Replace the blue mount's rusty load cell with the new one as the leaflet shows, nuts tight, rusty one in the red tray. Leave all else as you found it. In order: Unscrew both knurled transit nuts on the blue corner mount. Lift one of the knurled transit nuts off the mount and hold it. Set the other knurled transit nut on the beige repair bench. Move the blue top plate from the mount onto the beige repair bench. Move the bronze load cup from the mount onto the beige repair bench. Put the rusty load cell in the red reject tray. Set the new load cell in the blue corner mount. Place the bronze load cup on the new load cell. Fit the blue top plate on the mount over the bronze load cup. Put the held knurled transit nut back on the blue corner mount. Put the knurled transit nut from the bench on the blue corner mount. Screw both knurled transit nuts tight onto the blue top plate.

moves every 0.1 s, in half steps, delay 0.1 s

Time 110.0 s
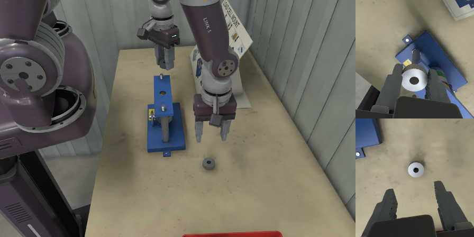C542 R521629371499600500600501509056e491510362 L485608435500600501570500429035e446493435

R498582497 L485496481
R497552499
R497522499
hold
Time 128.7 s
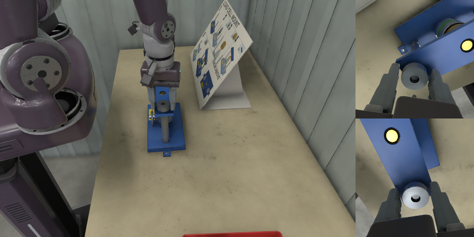C542 R488614393500600500599500513044e467493374 L484614433500600500461500408044e450496434

R499498498500382500500 L497500499500382500500
R498498501500384500500 L497498499500384500500
R498498501502384499500 L497498499500384500500
R497498499502390499500 L497498499500390500500
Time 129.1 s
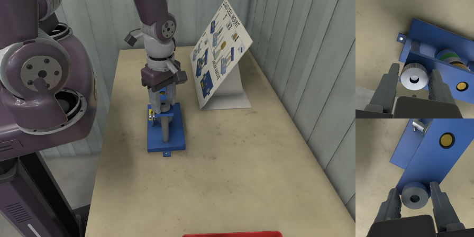C542 R488614393500600500554500584044e467493375 L484614433500600500545500411044e450496434

R497498499500430500500 L497498499499430498500
L499498498501474497500
hold
hold
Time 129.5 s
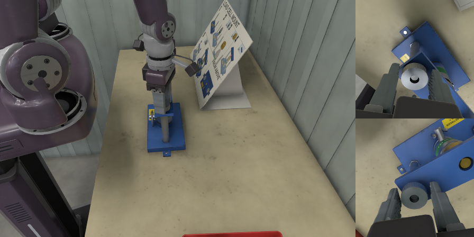C542 R488614393500600500526500597044e467493375 L484614433500600500571500430044e450496434

R499498498500548500460 L497498499500550500460
R499498498500596500460 L497498499501598502460
R498500501501616497466 L497498499500616500465
R498500501499618498500 L497498499500616500500
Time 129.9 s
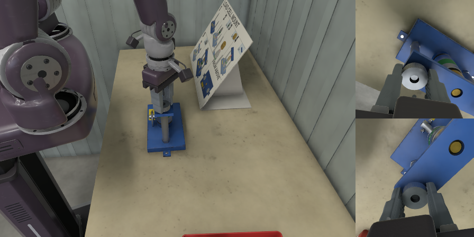C542 R488614393500600500573500568034e467493375 L484614433500600500522500403035e450496434

R498500501500618500500 L497498499501618502500
R497498499500618500500 L497498499501618502500
R497500499500618500500 L497498499501618502500
R497500499499618498500 L497498499500618500500
